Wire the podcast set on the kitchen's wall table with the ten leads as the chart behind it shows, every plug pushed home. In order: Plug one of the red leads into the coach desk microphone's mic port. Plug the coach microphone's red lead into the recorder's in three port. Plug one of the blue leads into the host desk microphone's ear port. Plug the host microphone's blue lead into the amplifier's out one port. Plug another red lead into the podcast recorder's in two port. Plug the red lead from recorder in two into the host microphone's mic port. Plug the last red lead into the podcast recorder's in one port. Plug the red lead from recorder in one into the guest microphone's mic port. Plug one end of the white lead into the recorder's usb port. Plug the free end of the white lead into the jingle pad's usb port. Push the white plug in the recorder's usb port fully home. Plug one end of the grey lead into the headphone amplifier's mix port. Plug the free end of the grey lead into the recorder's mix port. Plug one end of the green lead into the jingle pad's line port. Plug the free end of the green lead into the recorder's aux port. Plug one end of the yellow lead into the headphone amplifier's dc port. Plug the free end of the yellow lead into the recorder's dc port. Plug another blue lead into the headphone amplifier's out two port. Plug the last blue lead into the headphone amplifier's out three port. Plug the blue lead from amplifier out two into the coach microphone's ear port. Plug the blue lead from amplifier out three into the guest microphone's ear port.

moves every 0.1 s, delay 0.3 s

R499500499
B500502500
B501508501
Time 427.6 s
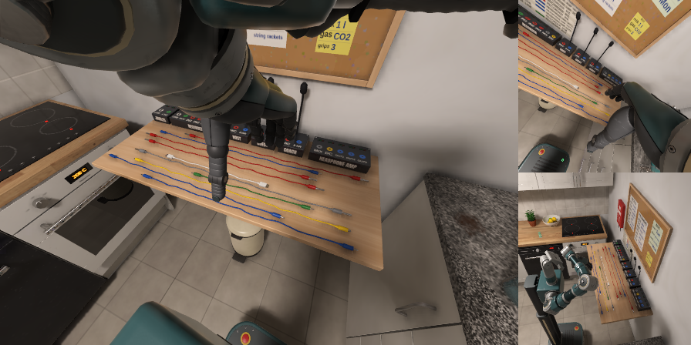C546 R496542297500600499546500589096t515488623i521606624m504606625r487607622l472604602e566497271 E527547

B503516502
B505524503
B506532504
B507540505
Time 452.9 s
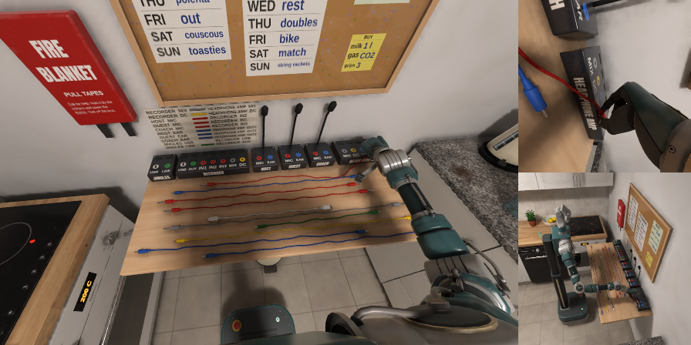C551 R617640387560570539461483591002t514535625i516560626m507543569r490541561l479540556e601605265 E493552

Rt503506498i501493498m500500501r500499501
R500501498t503511496i502488496
R499498498t504517494i503482494m500501498r499500498l500500498
R499493498t503518494i503481493m500500497
R498487496
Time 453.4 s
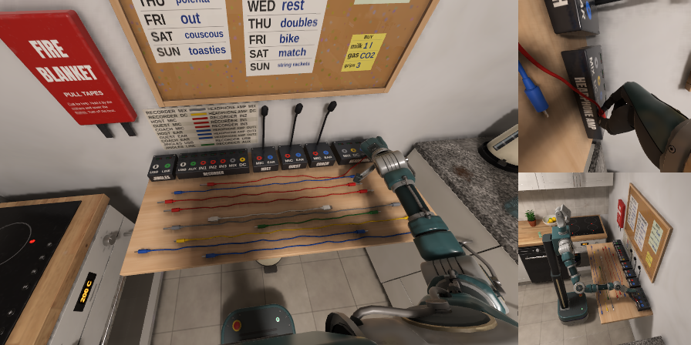C551 R617640387561570539461483591001t515536624i516560626m507543570r491541562l479540556e600607265 E493552

R498482493501501501500t502513496i502487495m500500497r500501497l500501498
R496480490502502503500t501508498i501491498m500500497l500501498
R492482489503505507500i501491497
R488485489504507511500m500501498r500501498l500501499
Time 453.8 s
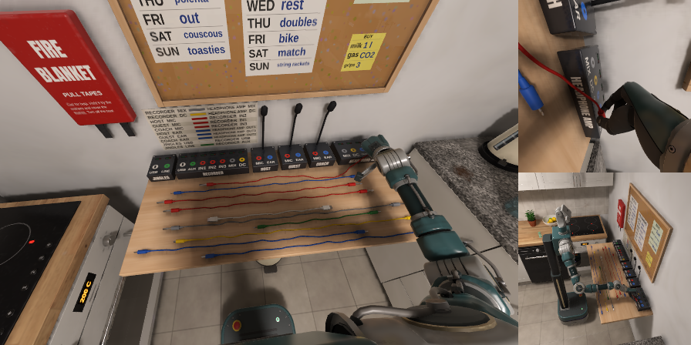C551 R616636386560570538462483591001t516536624i516559626m507544567r490541559l479540554e601605263 E493552

R485489490504510514500r500501499
R484490491505511515500
R484491491505511515500
R484492490505511516500
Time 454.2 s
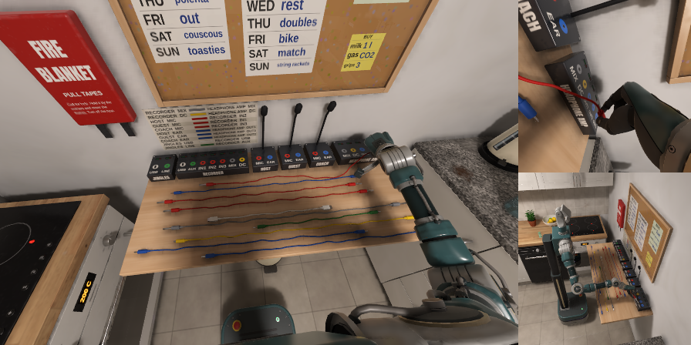C551 R612630382554576536473474593002t515535625i516559626m507545564r490542557l478542552e599608260 E493552

R484491491505511516500
R483491491505511516500
R483492492505511515500
R482494492505511515500
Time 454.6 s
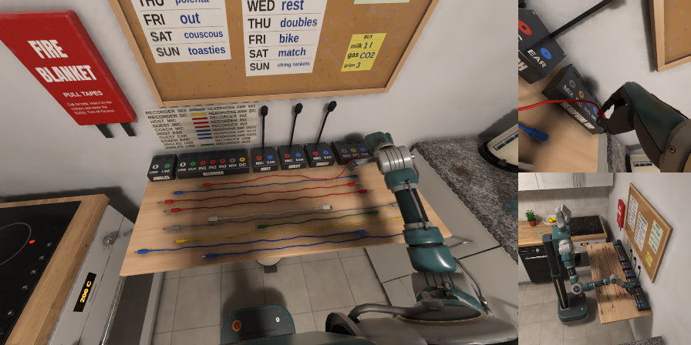C551 R606627379542584535492465593002t515535625i516559626m507545564r490543557l478542552e594613259 E493552

R481496493505511515500
R481497495505512516500
R481498496505512516500
R480499496505511516500
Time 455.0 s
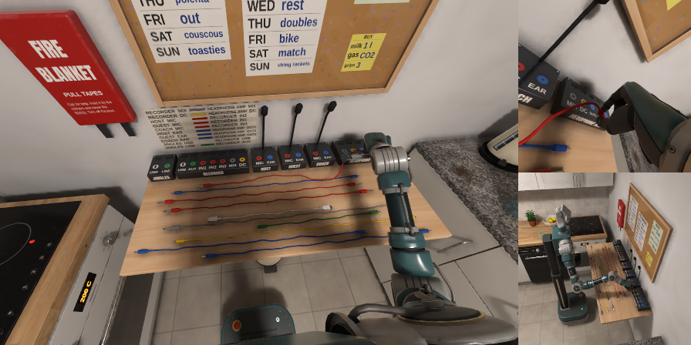C551 R599625376529589536515459590002t515535625i516559626m507545564r490543557l478542552e586620259 E493552

R480500496505511515500t501510497i501492498
R480500496505511515500
R480500496505511515500
R481500497505511515500
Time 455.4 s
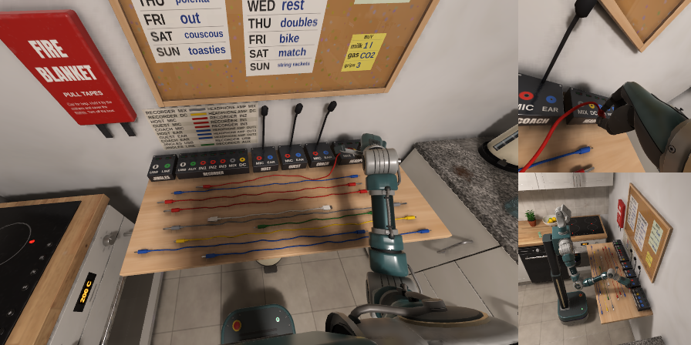C551 R591625375514591539538459583002t515535625i516559626m507545564r490543557l478542552e574626260 E493552

R481500499505511516500e472506505
R481500501505511516500e485503503
R481500504505511515500e496500502
R482500505505511515500e495500504
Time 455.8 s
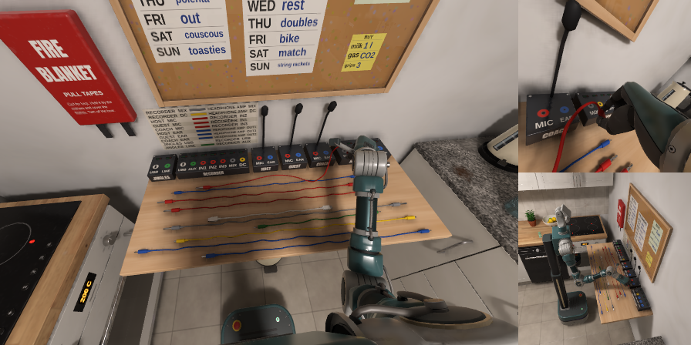C551 R582625374498589545561466571002t515535625i516559626m507545564r490543557l478542552e559631262 E493552

R481500506506511516500e494500505
R480500506506511516500e497500504
R481500506505511515500e502498504
R482500506505511515500e503498505
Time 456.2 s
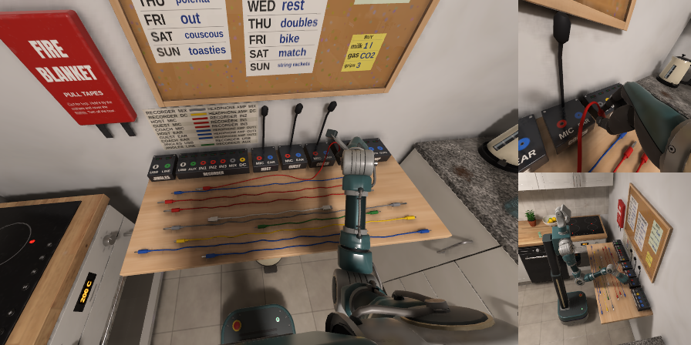C551 R574625377486584553578477558002t515535625i516559626m507545564r490543557l478542552e556631264 E493552

R482500505505510515500e500498505
R483500505505509514500e498499505
R486499504504507511500e498499504
R491500502502505508500e500499503
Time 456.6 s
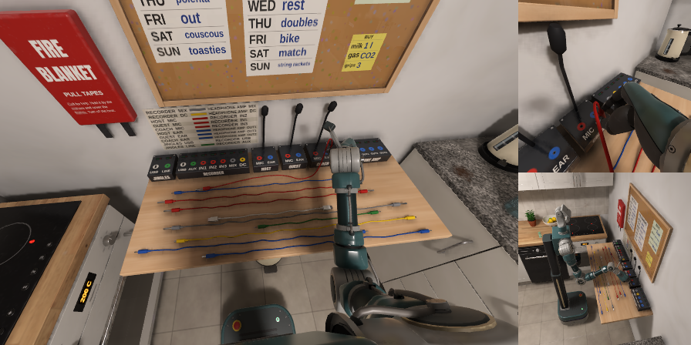C551 R567625380477576561590491544002t515535625i515559626m507545564r490543557l478542552e556631265 E493552

R495500500e500499502
R498499499500501501500i502489497e501499501
hold
hold
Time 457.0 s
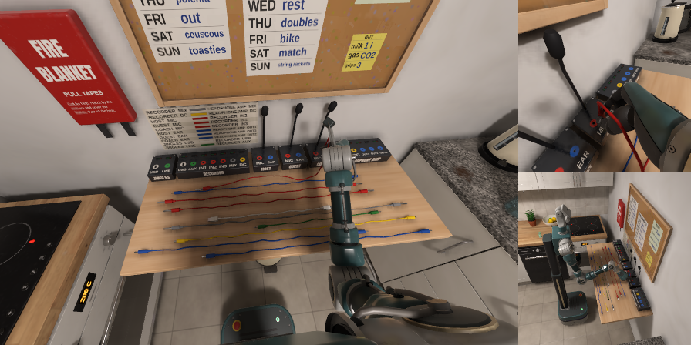C551 R563625382473571566593501537002t515535625i515559626m507545564r490543557l478542552e555631266 E493552

hold
hold
hold
R496501506502500499500t501513496i502486495
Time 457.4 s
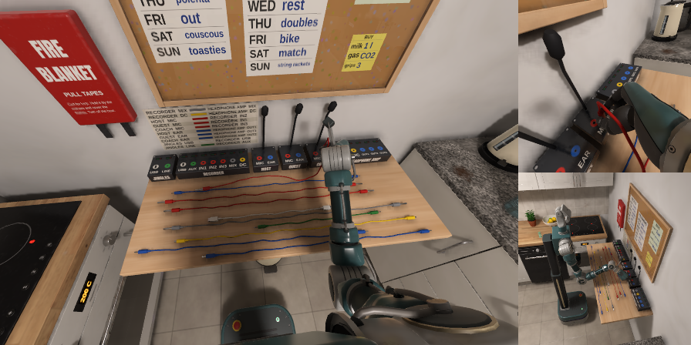C551 R563625382474571566593501536002t515535625i516559626m507545563r490543557l478542552e555630266 E493552

R493502513503500498500t501516495i502483494e502497508
R490503518503500497500l500500499e503496511
R491503518503500496500i503483494e506494511
R493505511m500500499r500501499e504496506
R497505503e503499501
R499503499
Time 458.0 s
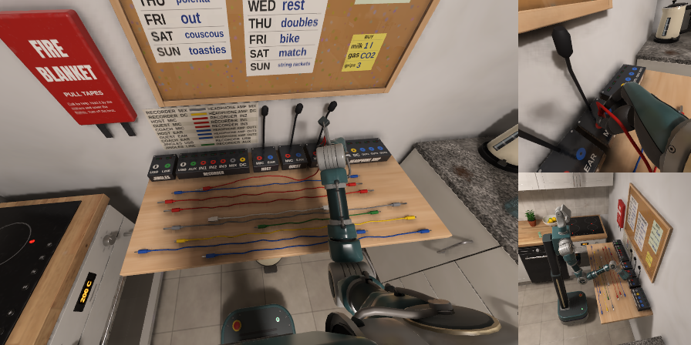C551 R560626387476569568593497536002t515535625i516558626m507545563r490543557l478542551e556629270 E493552

hold
hold
hold
hold
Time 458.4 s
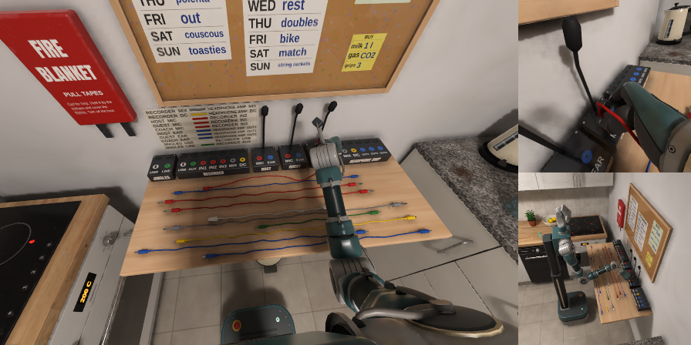C551 R559628390477569569593495536002t515535625i516558626m507545563r490543556l478542551e557629270 E493552

R499501499500500501500
R499503499
R500504499500500501500
R500504499
R499503498
R499502498
